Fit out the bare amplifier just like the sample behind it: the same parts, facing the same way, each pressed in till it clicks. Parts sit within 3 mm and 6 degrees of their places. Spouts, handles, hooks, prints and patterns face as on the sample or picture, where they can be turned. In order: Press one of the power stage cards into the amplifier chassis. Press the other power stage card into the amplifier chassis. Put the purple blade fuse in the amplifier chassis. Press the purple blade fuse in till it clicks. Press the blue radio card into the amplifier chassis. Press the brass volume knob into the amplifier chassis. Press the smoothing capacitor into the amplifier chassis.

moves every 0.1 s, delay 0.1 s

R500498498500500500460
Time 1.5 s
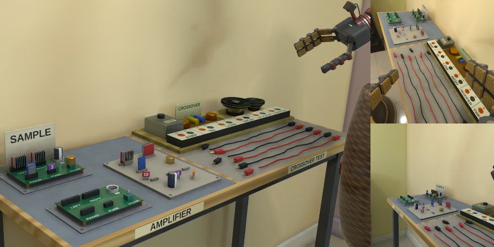C517 R591557615418555483467479592132e641430574

R497499497505497498460
R492499495512494496460
R484500491521488493500
R477501487528482489500
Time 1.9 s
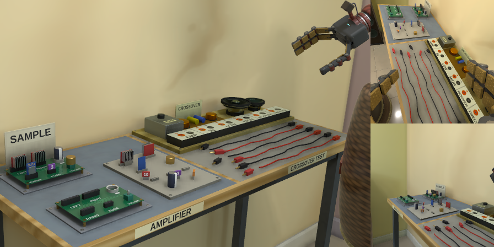C517 R588558614422561485459467585131e637426570

R472502485532478487460
R469502484532475485460
R467504483531473484460
R465504484530471484460
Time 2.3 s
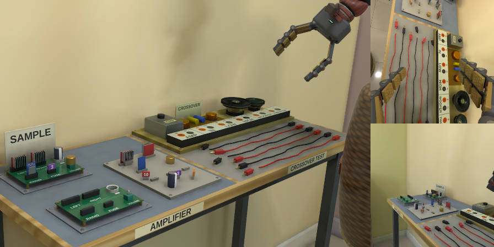C517 R577559609437577492431449551104e628419560

R464505483528470484460
R463505483526469483460
R461506481524467482460
R459507481522466481460
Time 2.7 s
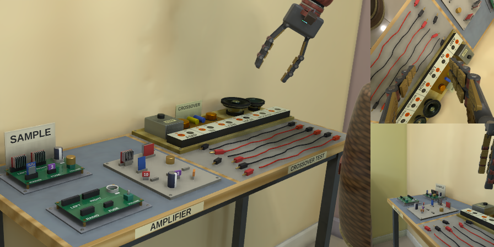C517 R562563602458591502409458497067e615414546

R461507483518470482500
R467506486513475485500
R473504488510479488500
R475504488509479488500
